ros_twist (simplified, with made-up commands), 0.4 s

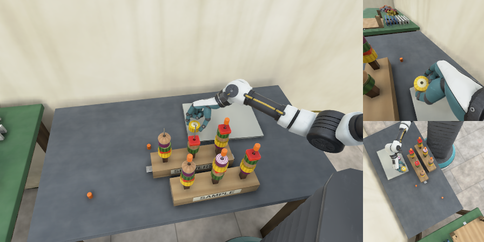R 547 -292 68, 3 53 -85, 100 -6 0, 26, tips 15 18 124, 15 74 126, 6 44 70, -10 40 62, -21 39 56. Base. Camera 327 265 791, 29 -58 -76, -87 -48 4

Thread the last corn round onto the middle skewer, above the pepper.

twist: {linear: {x: 0.010, y: 0.102, z: 0.211}, angular: {x: 0.10, y: -0.02, z: 0.33}}
gripper: {position: 0.011}
thumb: {thumb_x: -0.002, thumb_y: -0.004, thumb_z: 0.001}
index: {index_x: -0.002, index_y: 0.003, index_z: 0.000}
middle: {middle_x: 0.000, middle_y: 0.000, middle_z: -0.007}
ring: {ring_x: 0.000, ring_y: 0.002, ring_z: -0.006}
little: {little_x: -0.001, little_y: 0.003, little_z: -0.004}
cmd_vel: {linear: {x: 0.000, y: 0.000}, angular: {z: 0.000}}
